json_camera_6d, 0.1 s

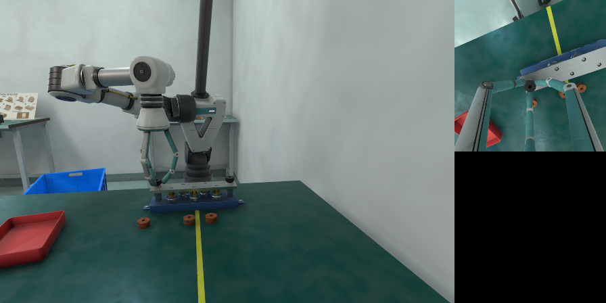R -198 81 698, 0 97 24, 74 16 -65, 21, tips 0 -17 199, 13 10 200, -16 8 199. Base. Camera 329, 0 -97 -24
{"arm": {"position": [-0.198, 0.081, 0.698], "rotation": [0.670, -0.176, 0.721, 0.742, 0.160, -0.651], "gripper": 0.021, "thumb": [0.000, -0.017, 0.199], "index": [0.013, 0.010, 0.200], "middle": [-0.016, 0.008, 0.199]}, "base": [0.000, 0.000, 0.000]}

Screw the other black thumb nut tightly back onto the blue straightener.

{"arm": {"position": [-0.198, 0.080, 0.698], "rotation": [0.984, -0.044, 0.175, 0.181, 0.235, -0.955], "gripper": 0.006, "thumb": [0.000, -0.003, 0.195], "index": [-0.004, -0.002, 0.193], "middle": [0.001, -0.002, 0.193]}, "base": [0.000, 0.000, 0.000]}
